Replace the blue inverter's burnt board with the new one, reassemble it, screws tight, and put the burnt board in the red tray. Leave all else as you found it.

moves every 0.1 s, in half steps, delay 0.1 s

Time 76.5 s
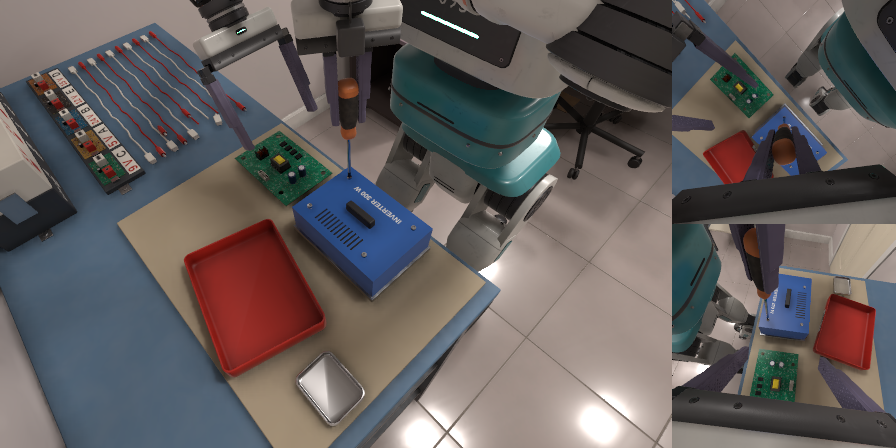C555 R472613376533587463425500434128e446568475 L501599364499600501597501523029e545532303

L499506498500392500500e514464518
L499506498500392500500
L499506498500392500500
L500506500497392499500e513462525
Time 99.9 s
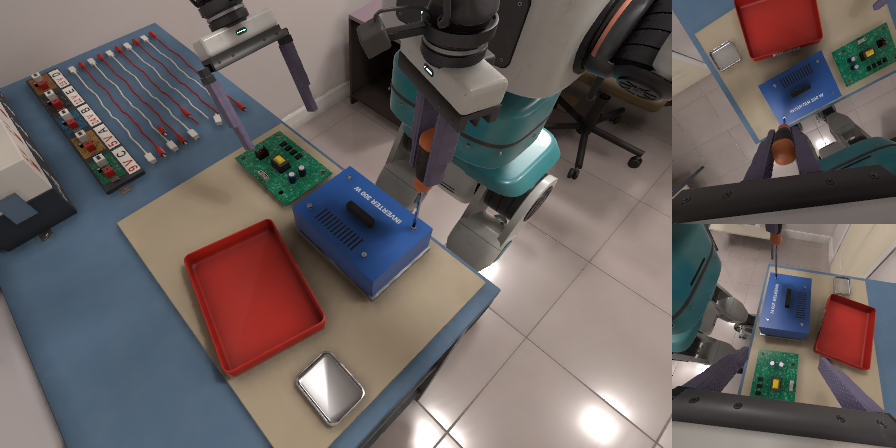C555 R472613377533587463425500434128e446568475 L526600335499600499454500589029e585521289

L501504502502388499500
L501502502502398499500
L501490502502442499500
L501480502502494499500e508492508
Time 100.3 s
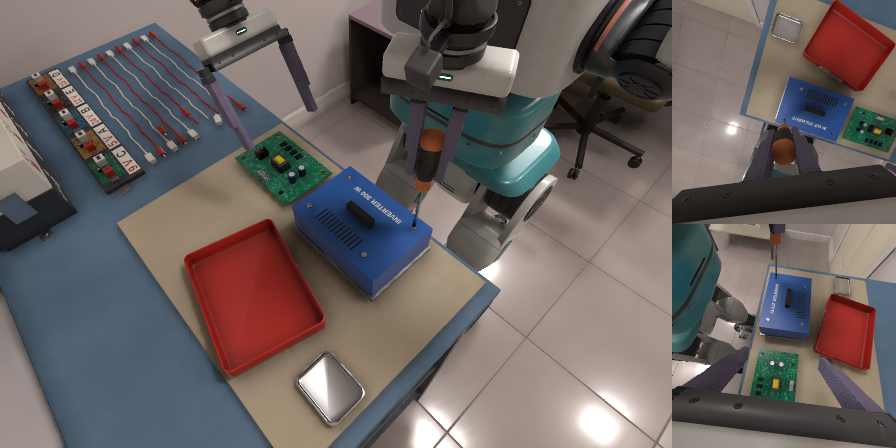C555 R472613377533587463425501434128e446568475 L527600335500600499407500537029e587514295

L500482500500550500500e501508493
L500494500500590500500e492526477
L499500498500606500500
L499500498500608500500
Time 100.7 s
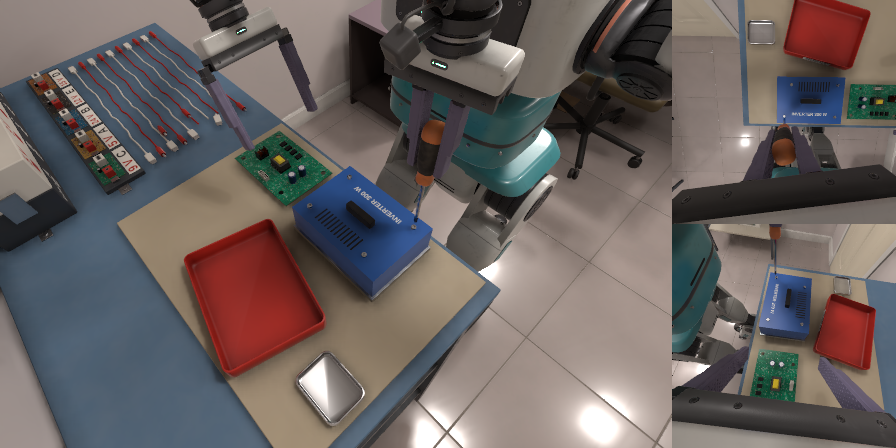C555 R472613377533587463425501434128e446568475 L527597335500600499429500571029e587516293

L500500500499608498500e487530480
L500502500497608499500
L500502500498608501500
L500502500500608500500e489530481
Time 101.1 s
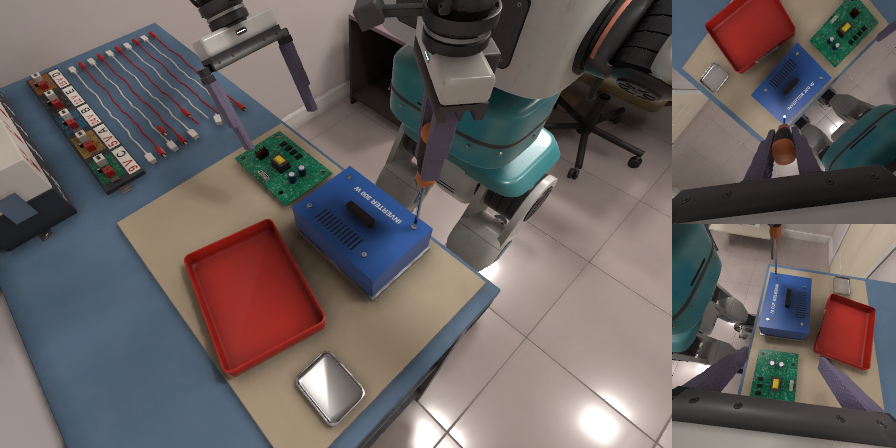C555 R472613377533587463425500434128e446568475 L527597335499600499505501600029e584524288

L500500500500608500500
L501500502500608500500e487528486
L500502500499608498500
L500500500500608500500e488530488
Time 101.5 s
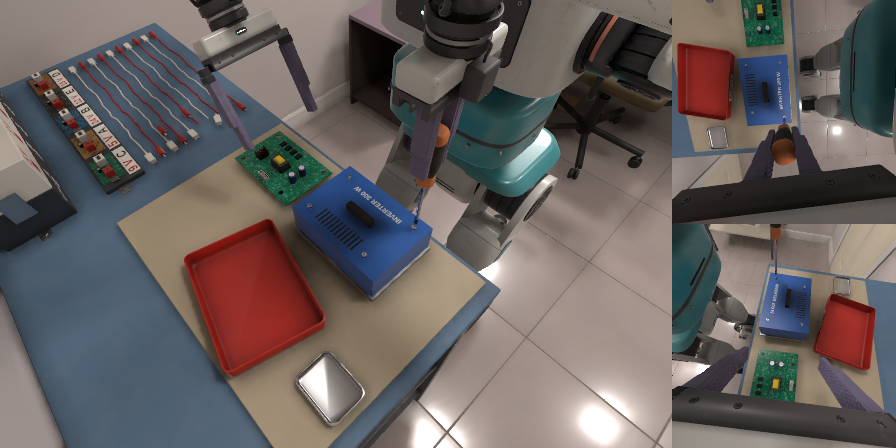C555 R472613376533587463425500434128e446568475 L527597335499600500577501563029e582531284

L498500501500610500500
L501500502498610501500e487526490
L501502502500608500500
L500502500500608500500e488528492
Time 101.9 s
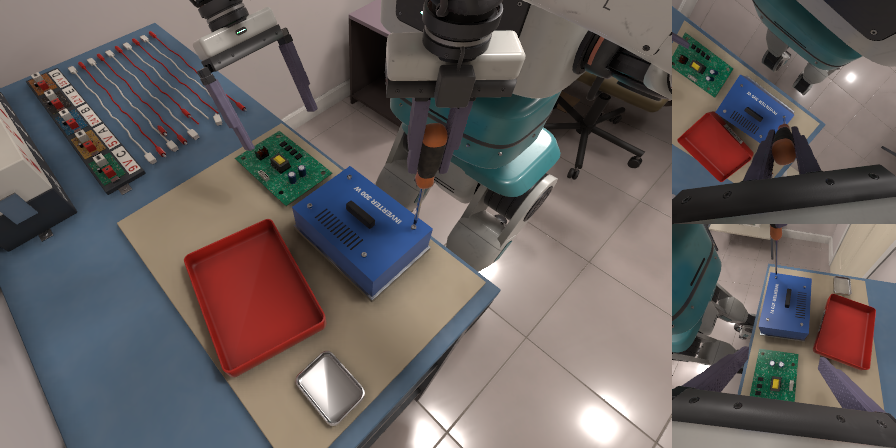C555 R472613377533587463425500434128e446568475 L527597336499600500599501484029e579537281

L500502500500608500500
L500500500500608500500
L500500500500608500500e485524496
L500500500500610500500
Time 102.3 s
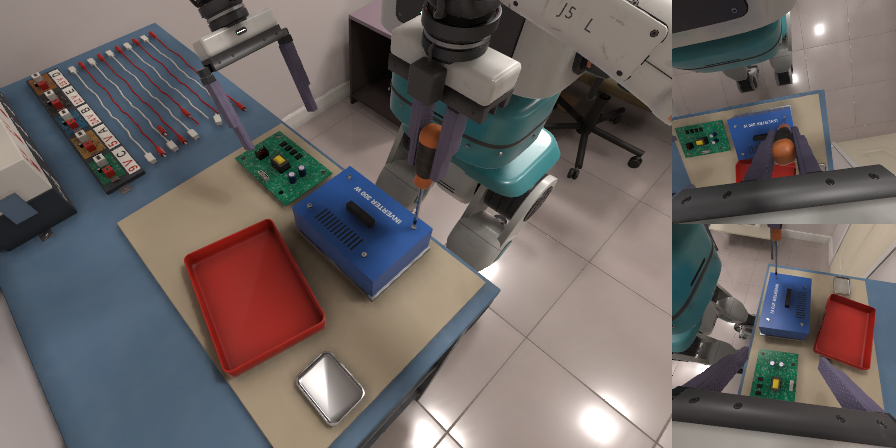C555 R472613377533587463425500434128e446568475 L527598336500600501563501423029e575544279

L500500500498610501500e488518498
L500502500498600501500e498500501
L500500500500562500500
hold
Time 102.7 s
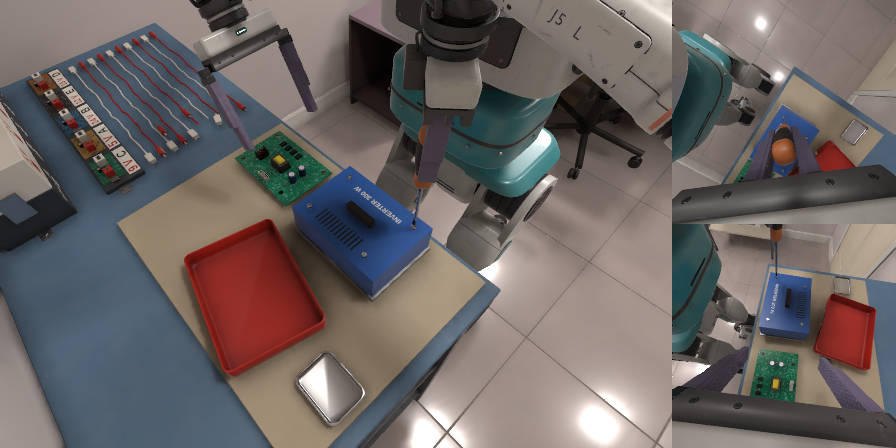C555 R472613377533587463425501434128e446568475 L527598335500600500482500402029e573547279

hold
L500500500500500500500
hold
L500502500500502500500
L500510500499510498500
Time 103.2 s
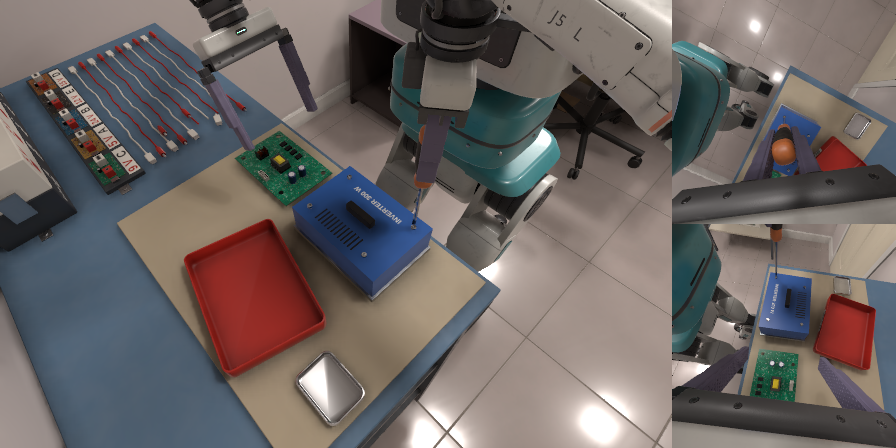C555 R472613377533587463425501434128e446568475 L527598335500600500478500402029e573547279

L500518500
L500512500500468500500e508494499
L502506499500420500500e516478502
L500506500500396500500
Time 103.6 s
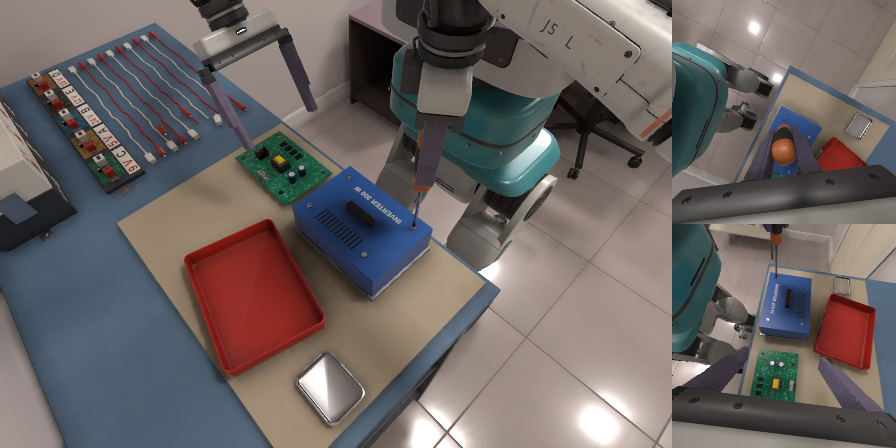C555 R472613377533587463425500434128e446568475 L527600335501600500484500401029e573548279

L500506500500392500500
L500506500500392500500e515474504
L500506500500392500500
L502506499500394500500
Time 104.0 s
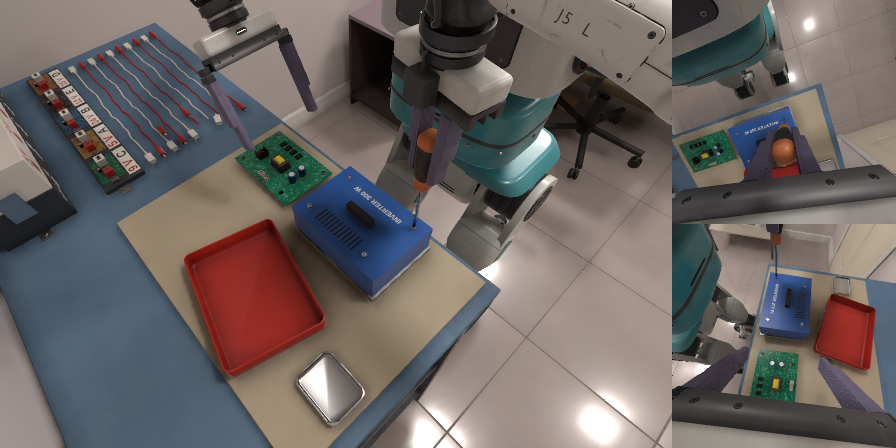C555 R472613377533587463425500434128e446568475 L527600336500600501559501419029e576542280

L502506499500394500500e514474507
L500506500500392500500
L500506500499392498500e511470510
L500506500499392498500
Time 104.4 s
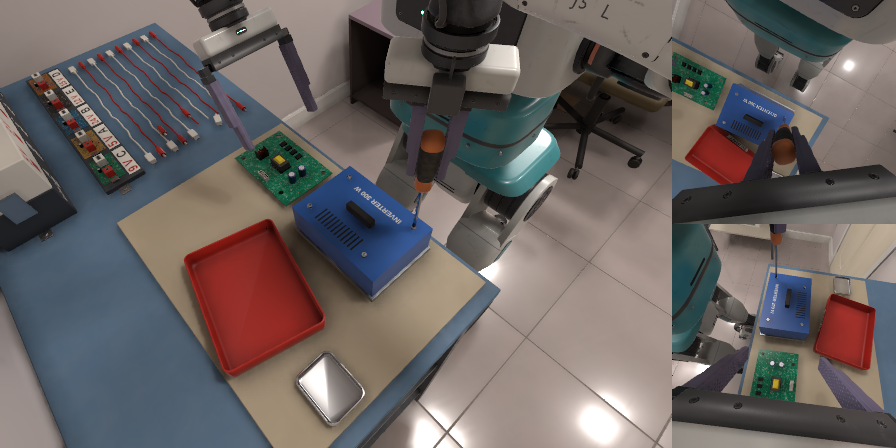C555 R472613377533587463425500434128e446568475 L527600336499600501599501488029e579536281

L502506499500392500500
L502506499500392500500e512470512
L501506497502392499500
L502506499501392497500e510468518
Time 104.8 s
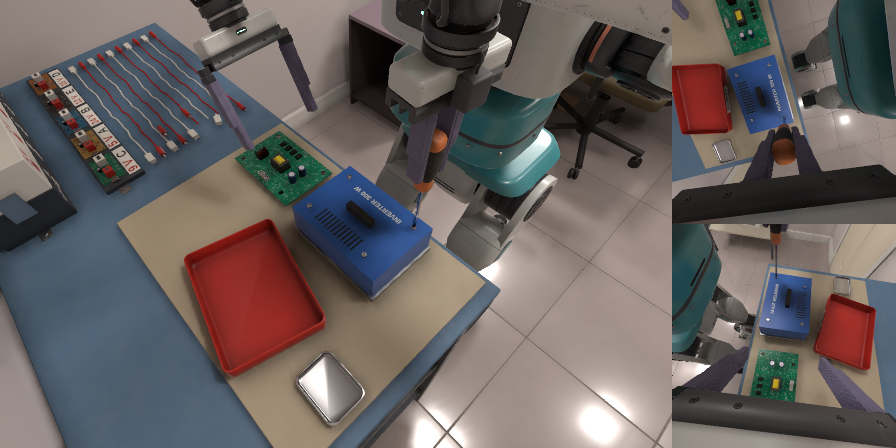C555 R472613377533587463425500434128e446568475 L526600336498600500583501556029e582530284

L502506499501392497500
L503506501500392500500
L503506501500392500500e507468521
L502506499502394499500
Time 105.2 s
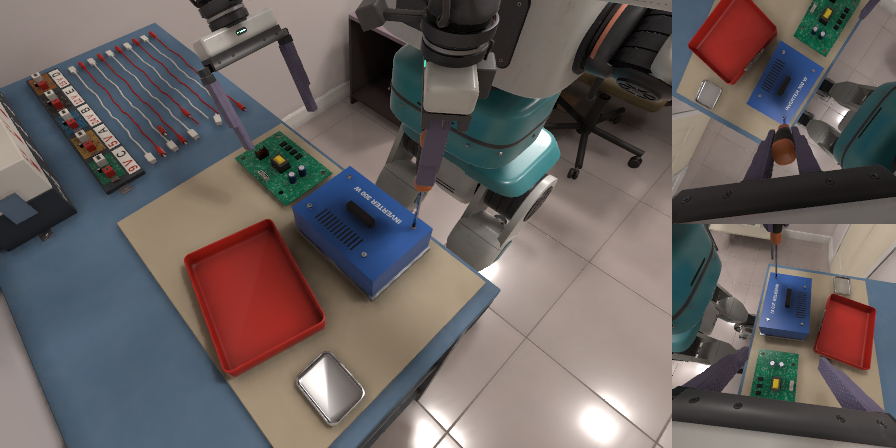C555 R472613377533587463425501434128e446568475 L526600335499600499506501600029e584524288

L502506499502394499500e509466526
L503506501502392499500
L503504501502392499500
L501504502502392499500e505466533
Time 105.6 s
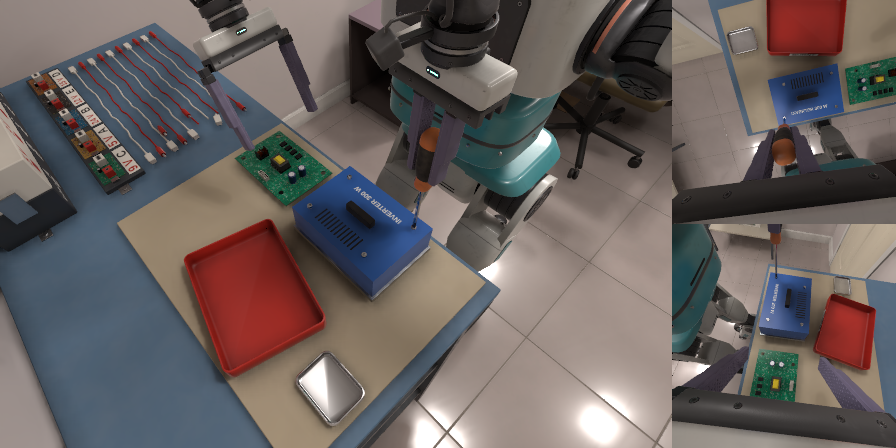C555 R472613377533587463425501434128e446568475 L527600335499600499432500573029e587516293

L501504502502392499500
L501504502502392499500e502482519
L500500500502400499500e499502498
L500480500502444499500
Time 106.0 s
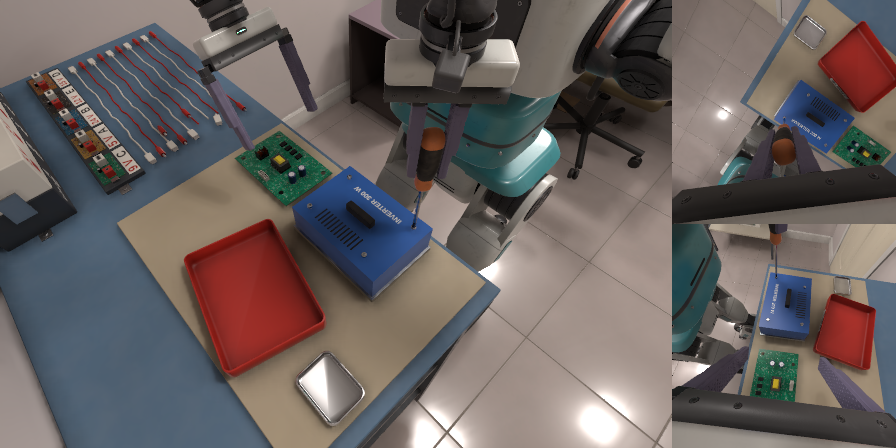C555 R472613377533587463425500434128e446568475 L527599335500600499400500500029e588510299

L497458499502492499500
L474466485500520500500
L448490470500532500500
L436502463500536500500
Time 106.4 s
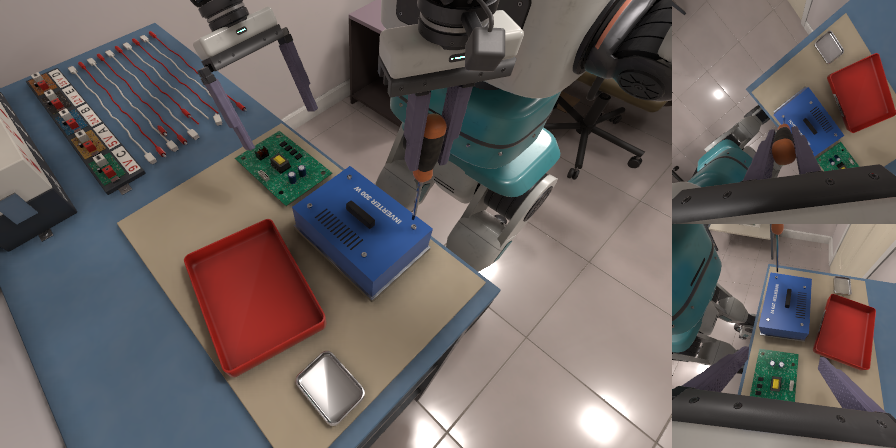C555 R472613377533587463425500434128e446568475 L524593334501600499401500483029e588511298

L434502463500538500500
L437502464498538501500
L442502466499542503500
L464502478501566502500e476522489
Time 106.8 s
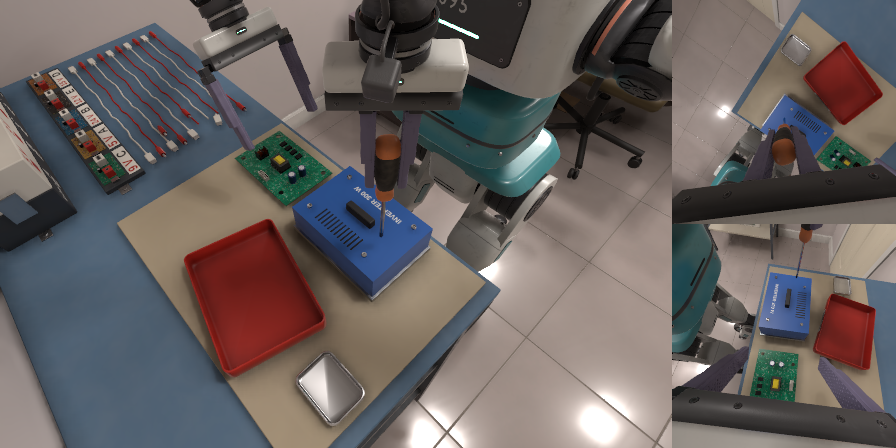C555 R472613377533587463425500434128e446568475 L512594327501600500400501508029e577517295

L489500494500592500500e489522485
L500498500498602501500e494526481
L500500500498604501500
L500502500500604500500e495526483
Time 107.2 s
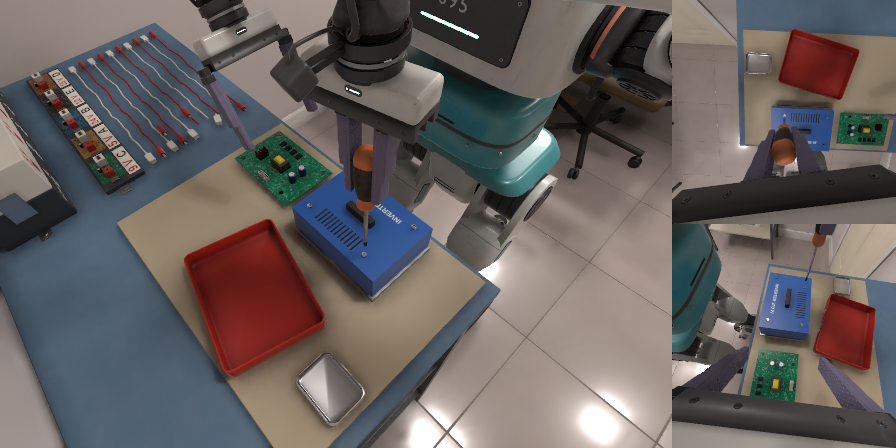C555 R472613377533587463425500434128e446568475 L505594323500600499427501568029e573522292

L500500500500604500500
L500498500500606500500
L500500500499606498500e493524488
L500500500499604498500e495514493
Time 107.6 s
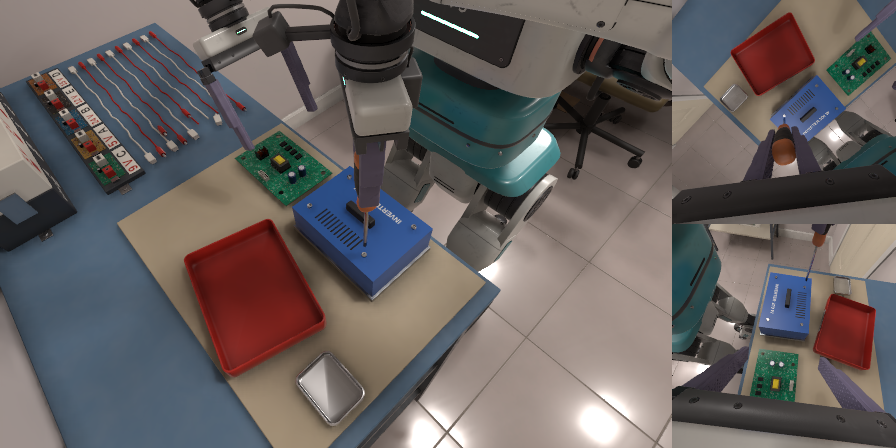C555 R472613377533587463425500434128e446568475 L505594323499600499489501599029e572529288

L501500502500604500500e498512494
L500500500500606500500
L500500500500606500500e493522490
L500500500500604500500
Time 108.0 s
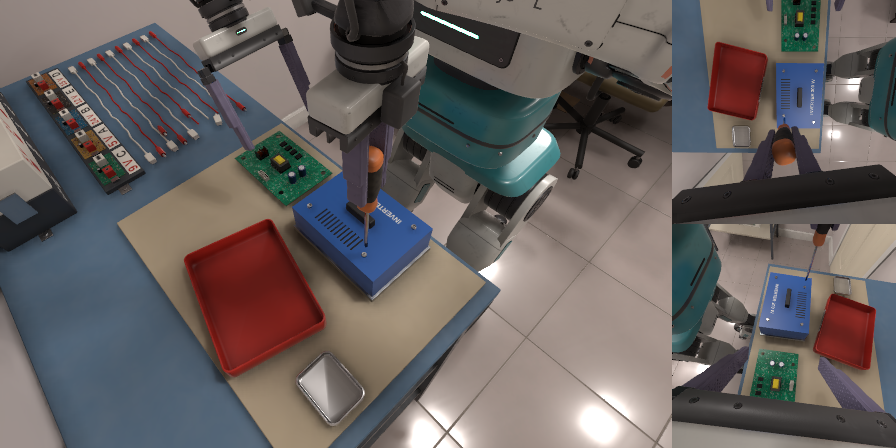C555 R472613377533587463425500434128e446568475 L505594323499600500572501569029e570533286

L500500500500604500500e494522492
L500500500500606500500
L500498500500606500500e493520494
L500500500500604500500
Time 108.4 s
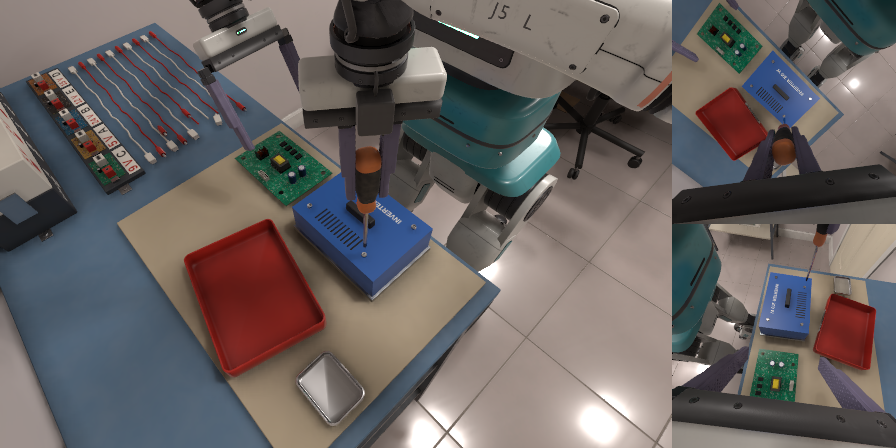C555 R472613377533587463425501434128e446568475 L505594323500600501600500496029e569538284

L501500502500604500500
L500500500500606500500e492516497
L500500500500598500500
L500500500500560500500
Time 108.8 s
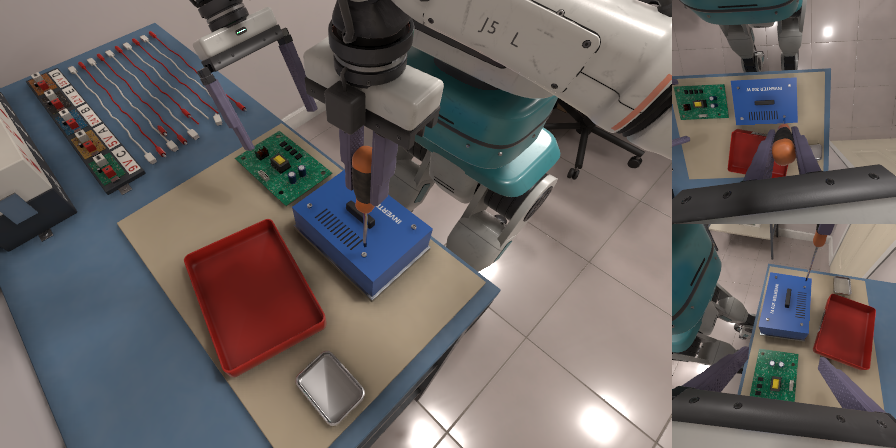C555 R472613376533587463425501434128e446568475 L505594323500600501566500425029e567543283

L500500500500520500500
hold
L500500500500500500500
L500500500
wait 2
L500500500500524500500
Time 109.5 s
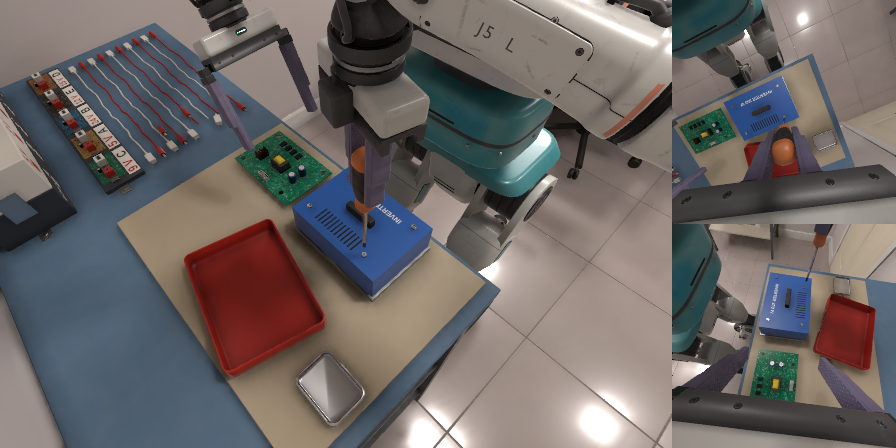C555 R472613376533587463425501434128e446568475 L505594323500600501544501410029e566544283

L500502500500548500500
L500520500500548500500
L499534498500538500500e503520492
L499532498500520500500e504514494
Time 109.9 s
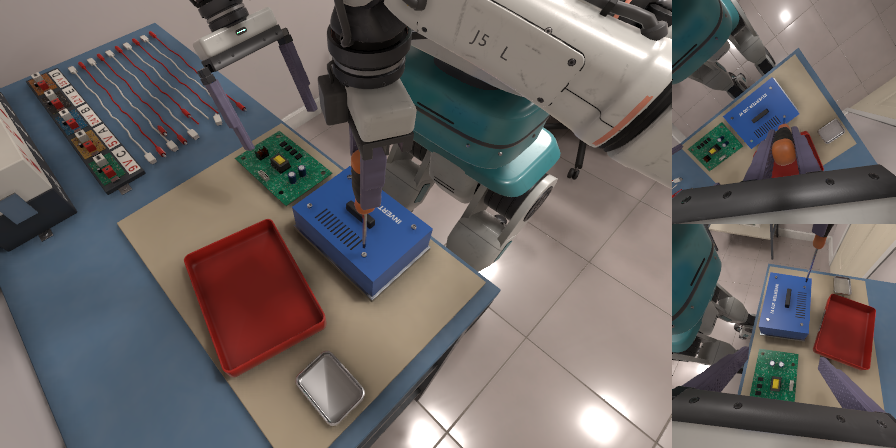C555 R472613377533587463425501434128e446568475 L505596323501600501518501402029e565547282

L500520500500498500500
L500510500500454500500
L500508500500412500500
L499508498500394500500e509486500
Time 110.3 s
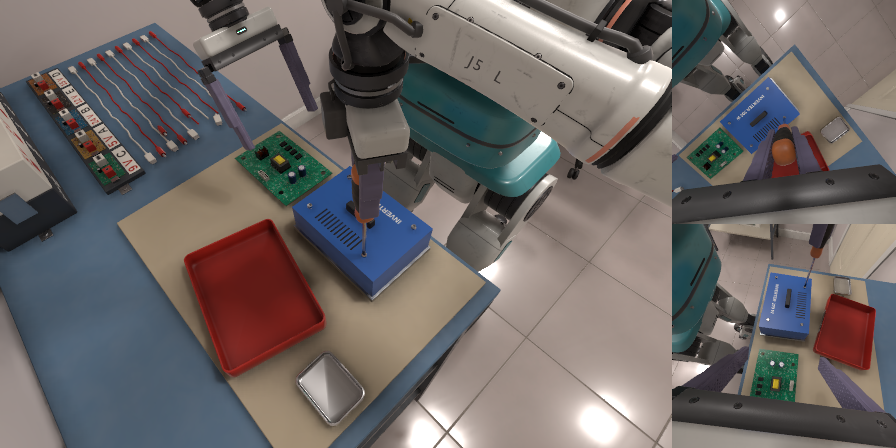C555 R472613377533587463425500434128e446568475 L505600323500600501524500403029e566548281

L499508498500390500500e512480502
L500506500500388500500e510480502
L500506500500388500500
L499506498500390500500e508482503
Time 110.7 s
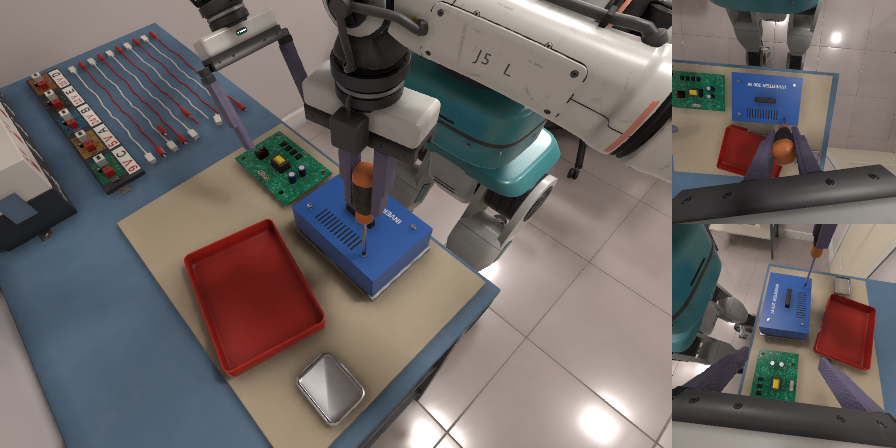C555 R472613377533587463425500434128e446568475 L505600323500600501587501451029e568544282

L499506498500390500500
L499506498500390500500e507478506
L500506500500390500500
L500506500500388500500
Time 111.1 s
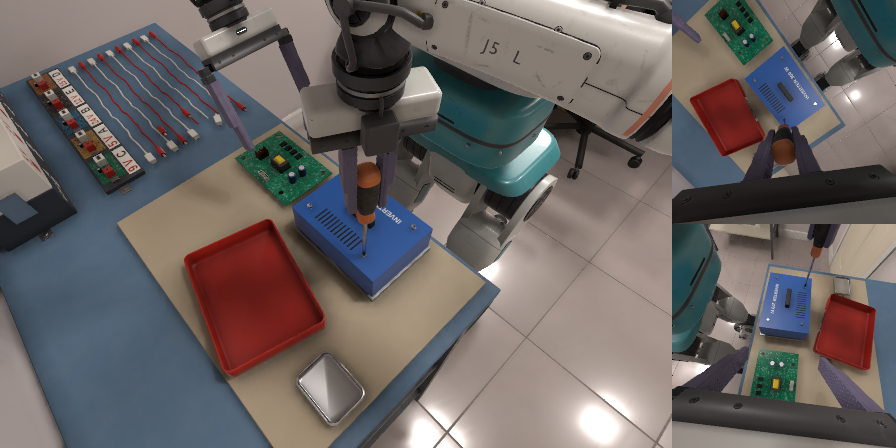C555 R472613377533587463425500434128e446568475 L505600323499600501595501532029e569540283

L499506498500388500500e505474511
L499506498500390500500
L500506500500390500500
L500506500500390500500e501476513
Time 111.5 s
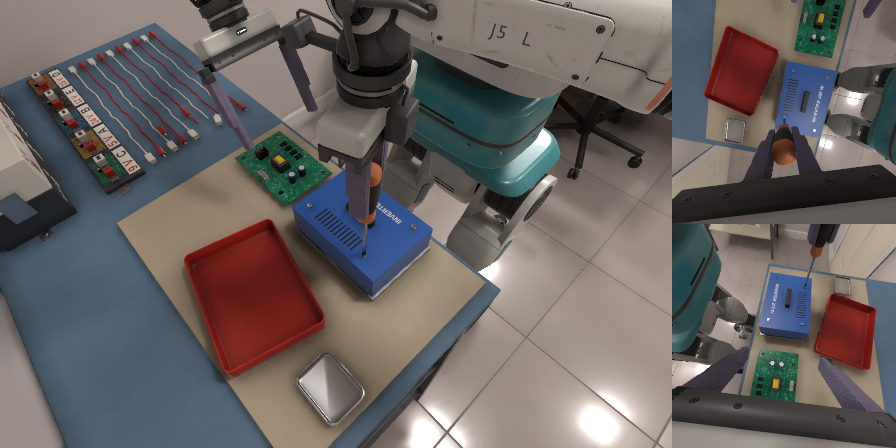C555 R472613377533587463425500434128e446568475 L505600323499600500540501592029e571535285

L500506500500390500500
L499506498500388500500e503472516
L499506498500388500500
L500506500500390500500
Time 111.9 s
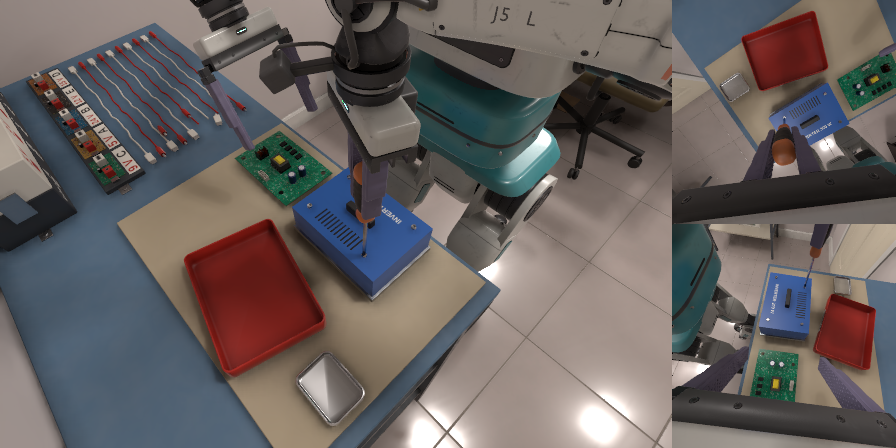C555 R472613377533587463425500434128e446568475 L505600323499600499458501591029e571529288

L502506499500390500500e504472518
L502506499500390500500
L500506500500390500500e502470521
L500506500500388500500
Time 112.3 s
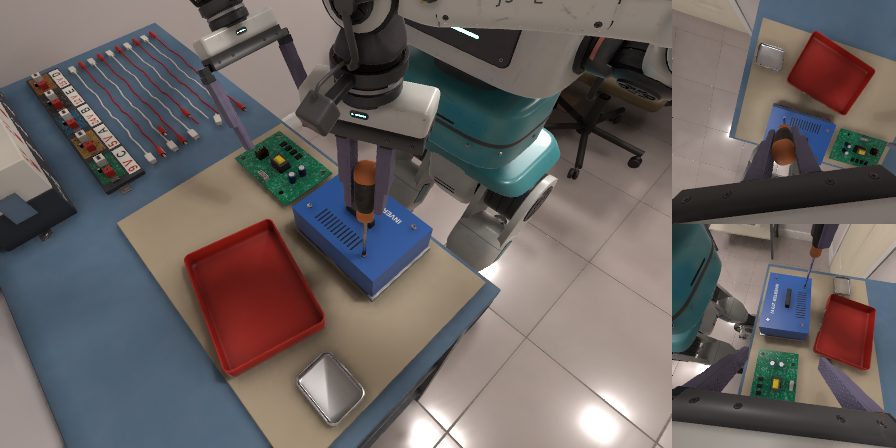C555 R472613377533587463425500434128e446568475 L505600323500600499405500530029e572523291

L500502500500398500500
L500492500500442500500e505480517
L500480500500494500500e506488508
L500480500500550500500e501506493
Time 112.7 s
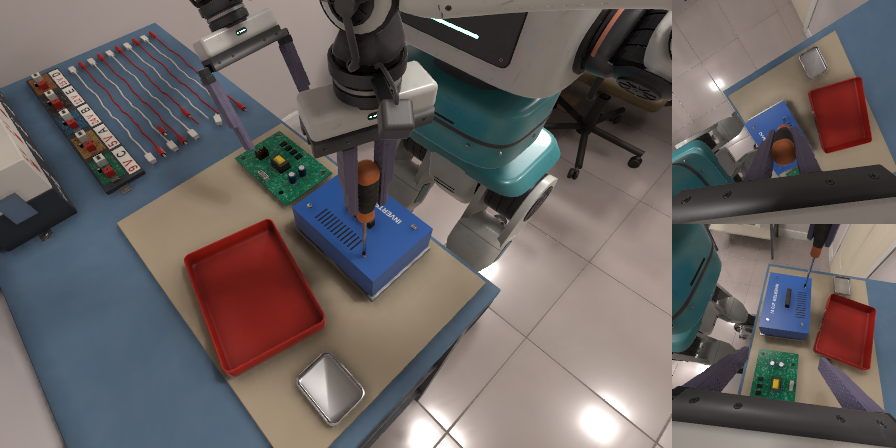C555 R472613377533587463425501434128e446568475 L505600323501600500407501464029e573518295

L500492500500590500500e496522482
L499500498500606500500e495528478
L499500498499608498500
L500500500499608498500
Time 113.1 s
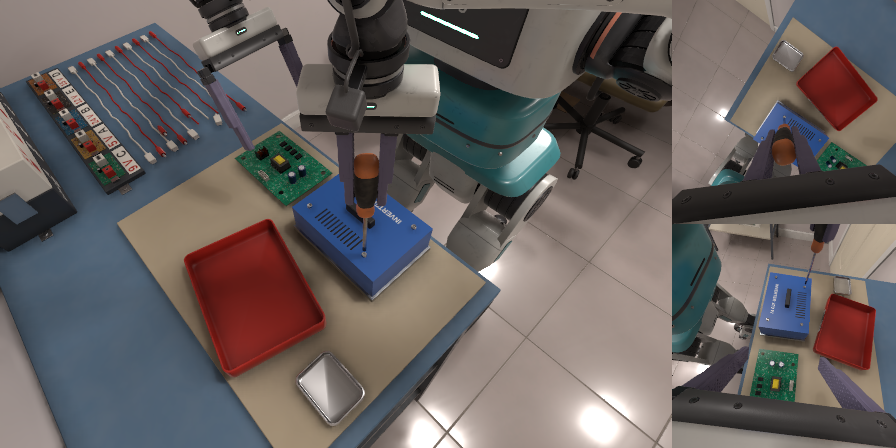C555 R472613376533587463425501434128e446568475 L505597323500600499402500521029e573521292

L500502500500608500500e496528482
L500502500500608500500
L500500500500608500500e496524486
L498500501500608500500
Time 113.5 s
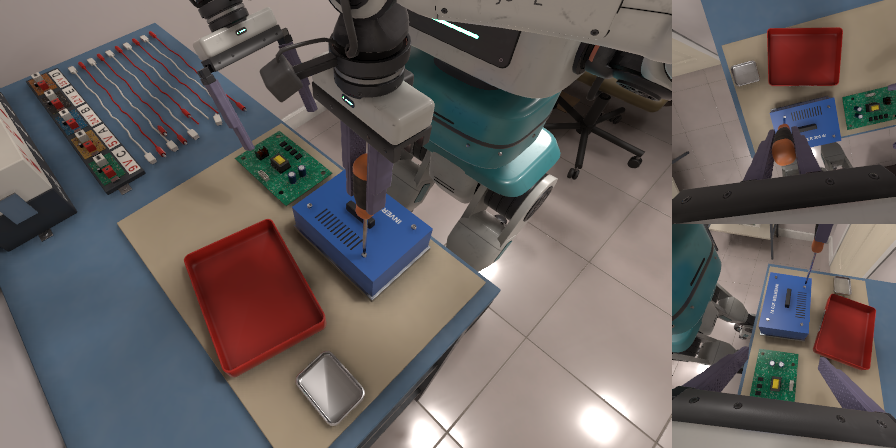C555 R472613377533587463425501434128e446568475 L505597323500600499450501586029e571528288

L501500502500608500500
L500502500500608500500e495524489
L500502500500610500500
L500500500498610501500
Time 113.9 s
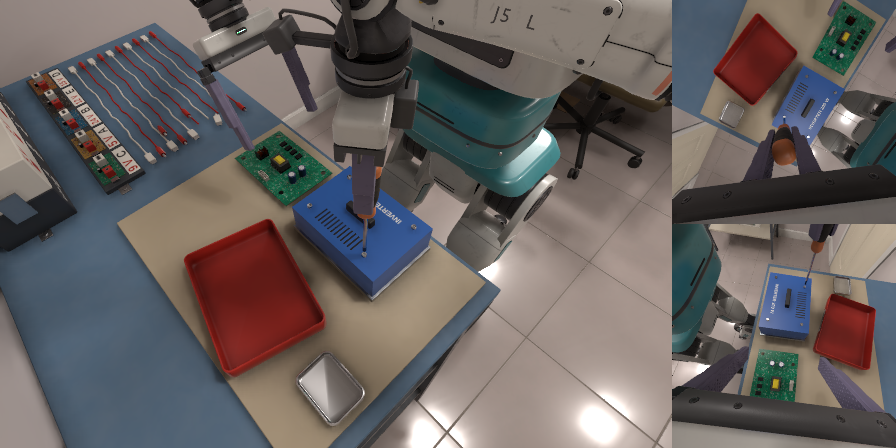C555 R472613376533587463425501434128e446568475 L505598323499600500530501595029e570534285

L500500500498608501500e494522492
L500502500499608498500
L501502502499608498500e493520494
L500502500500608500500
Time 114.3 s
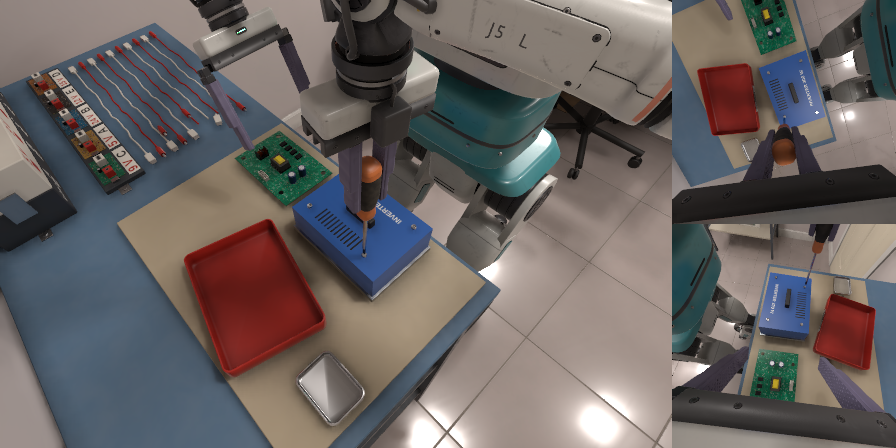C555 R472613377533587463425500434128e446568475 L505598323499600500591501541029e569539283

L500500500500610500500e495520493
L500500500500610500500
L500500500500608500500e492518497
L501502502500608500500
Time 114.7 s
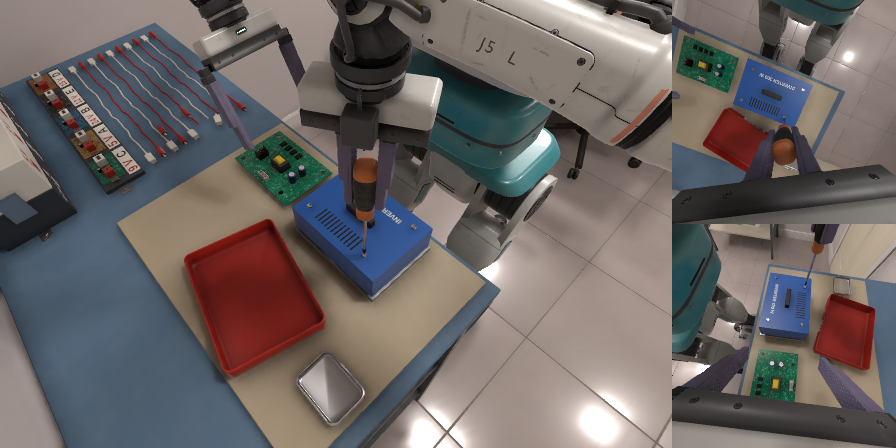C555 R472613376533587463425500434128e446568475 L505598323500600501591501459029e567544282

L501500502500602500500
L500500500500562500500
L500500500500520500500
hold
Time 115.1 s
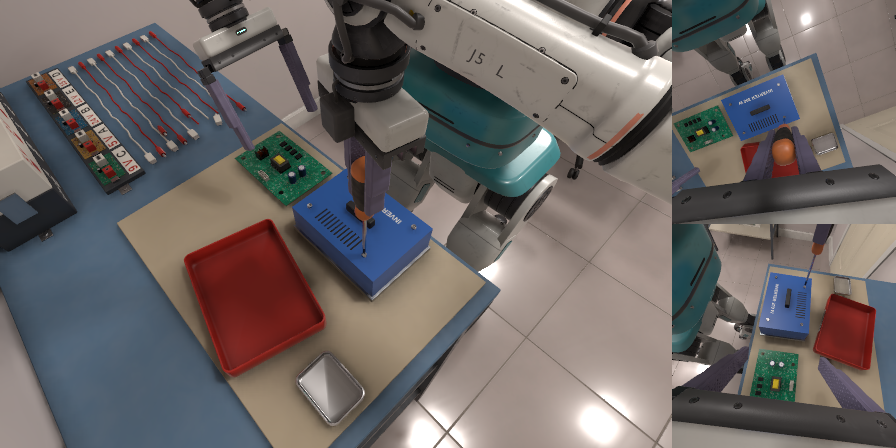C555 R472613377533587463425501434128e446568475 L505598323500600501545501411029e565548281

hold
L500510500500510500500e504500498
L499518498
L499514498500466500500
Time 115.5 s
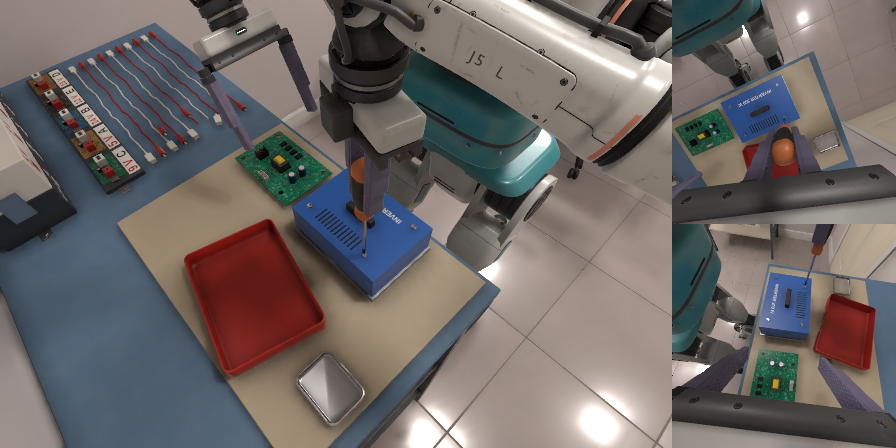C555 R472613377533587463425501434128e446568475 L505599323500600501541501409029e566548281

L500506500500416500500
L500506500500394500500e510480502
L500506500500390500500
L500506500500390500500
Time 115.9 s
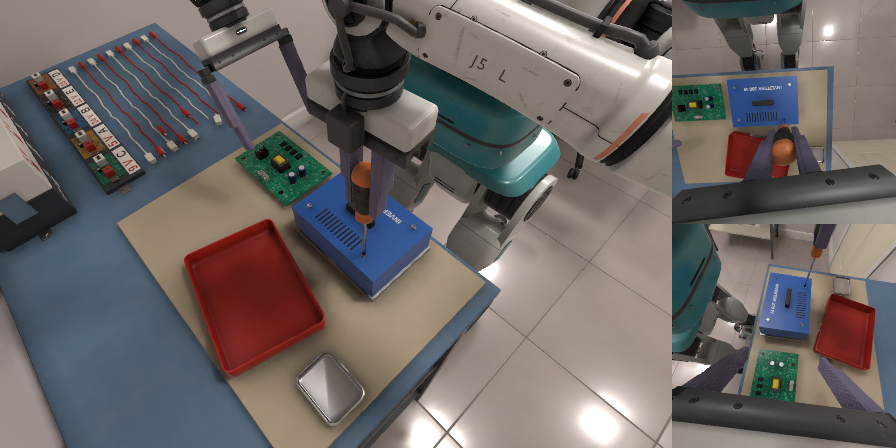C555 R472613377533587463425500434128e446568475 L505600323500600501580501440029e567546282

L499506498500390500500e508482503
L499506498500390500500
L500506500500390500500
L500506500498390501500e505478507
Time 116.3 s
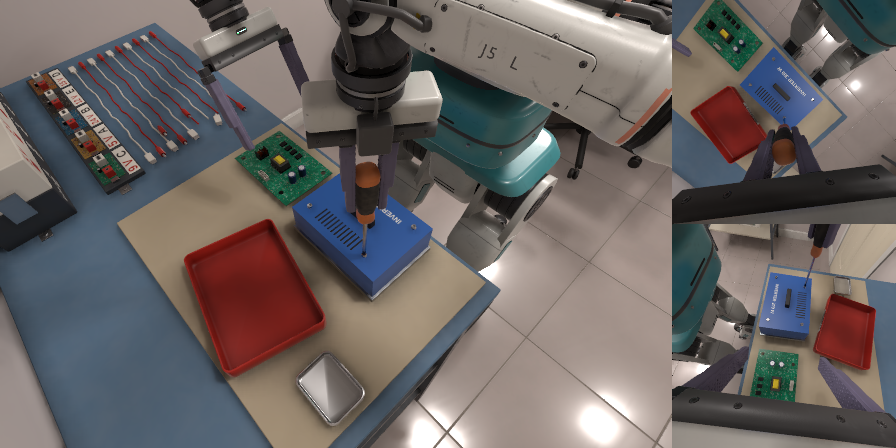C555 R472613377533587463425500434128e446568475 L505600323499600501598501518029e569542282

L499506498500390500500
L499506498500388500500e504476509
L499506498500388500500
L499506498500390500500e503474512
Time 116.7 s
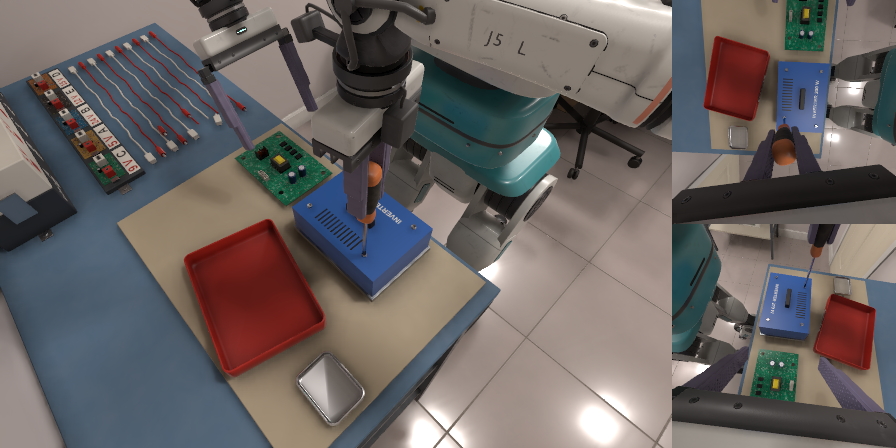C555 R472613377533587463425500434128e446568475 L505600323499600500561501579029e570537284

L499506498500390500500
L500506500500390500500
L500506500500390500500e502474514
L500506500500388500500
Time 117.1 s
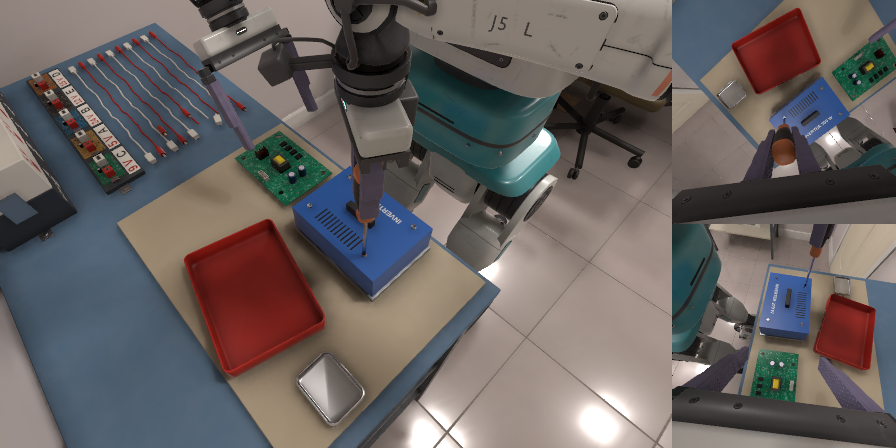C555 R472613377533587463425500434128e446568475 L505600323499600499472500596029e571532286

L500506500500388500500
L500506500500390500500e503472516
L502506499500390500500
L502506499500390500500e504472520
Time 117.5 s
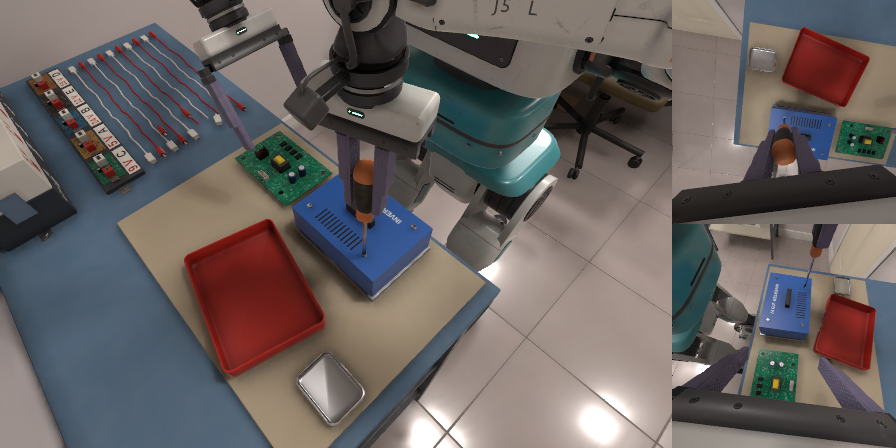C555 R472613377533587463425500434128e446568475 L505600323500600499415500552029e572526289

L500502500502398499500
L500492500500440500500
L500480500500494500500
L500480500500550500500
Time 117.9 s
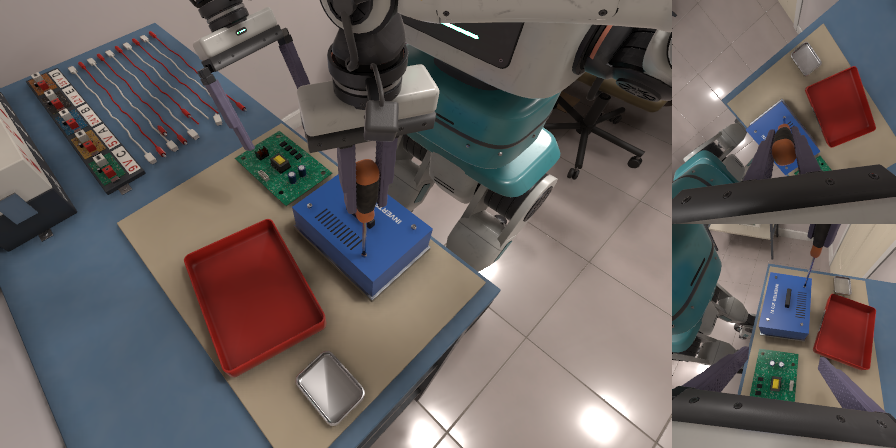C555 R472613376533587463425501434128e446568475 L505600323501600499403500477029e573521293

L500494500500590500500e496518486
L499500498499606498500
L500500500499608498500
L500500500500608500500e495526485
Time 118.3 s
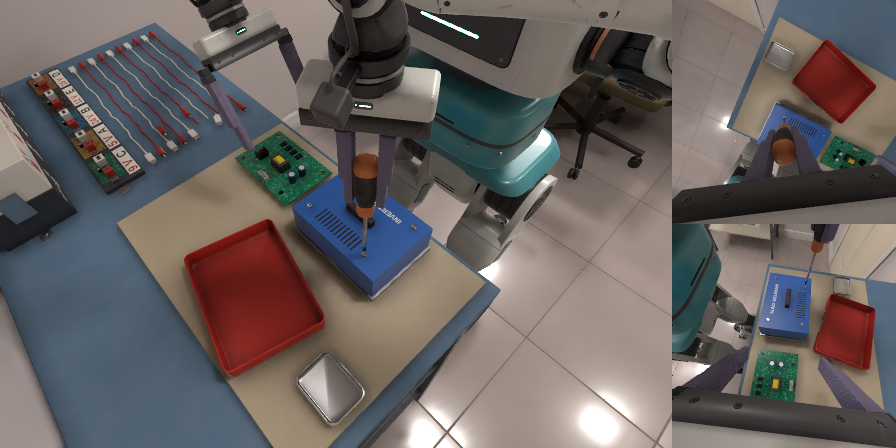C555 R472613376533587463425500434128e446568475 L505597323501600499406501534029e572525290

L500502500500608500500
L500500500500608500500
L500502500500608500500e495524489
L500502500500608500500
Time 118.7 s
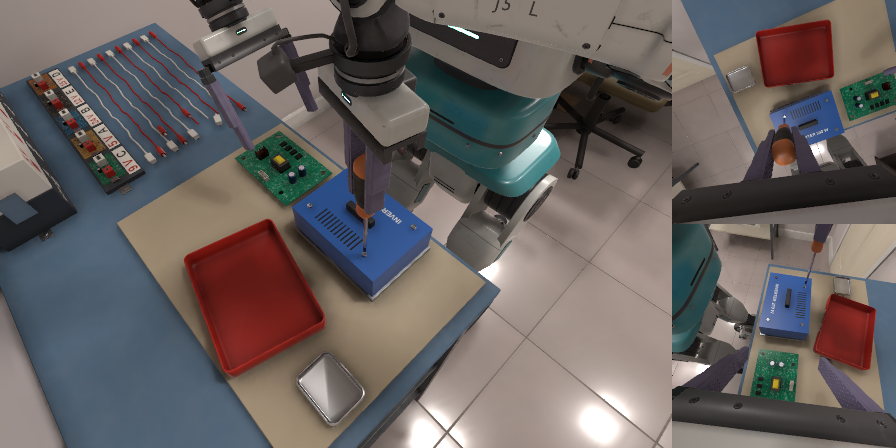C555 R472613377533587463425501434128e446568475 L505597323500600499462501593029e571531287

L500500500498610501500
L500500500498610501500e494520492
L500500500499608498500
L500502500499608498500
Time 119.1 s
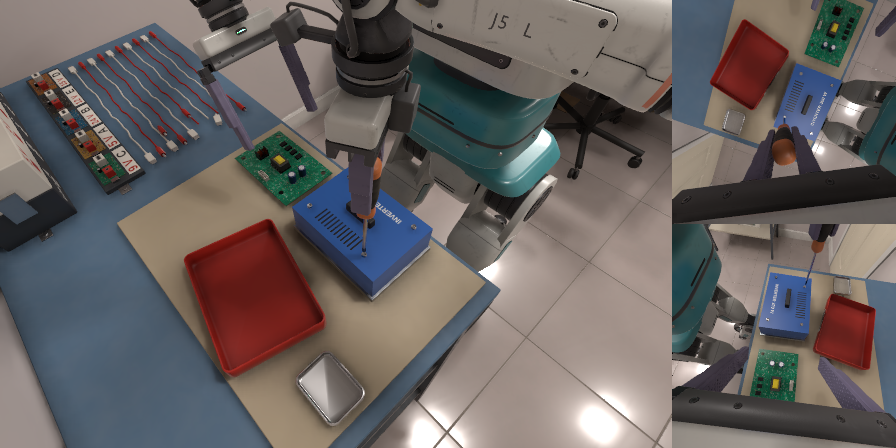C555 R472613376533587463425500434128e446568475 L505598323499600499544501590029e570536284

L498502501500608500500e494524492
L500500500500608500500
L501500502500610500500e496516495
L501502502500610500500
